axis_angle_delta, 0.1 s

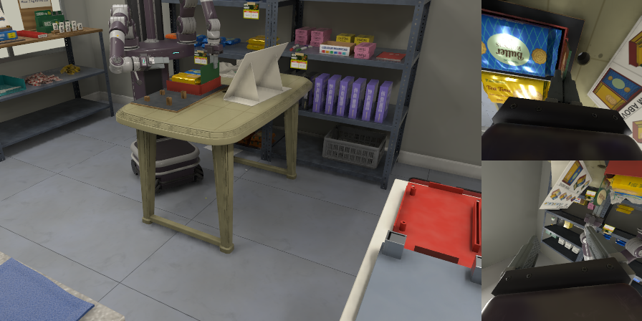R 566 -171 950, 11 99 -5, -90 8 -42, 90. L 405 192 861, 0 0 -100, 86 50 0, 6. Base. Camera 2378 -869 1370, -76 48 -45, 53 85 1

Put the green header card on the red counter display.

right position: 0.0 0.0 0.0; rotation: 0.18 -0.98 0.03 0.1
left position: 0.0 -0.1 -0.1; rotation: 0.74 -0.45 -0.51 0.2; gripper: 0.0
base: 0.0 0.0 0.0
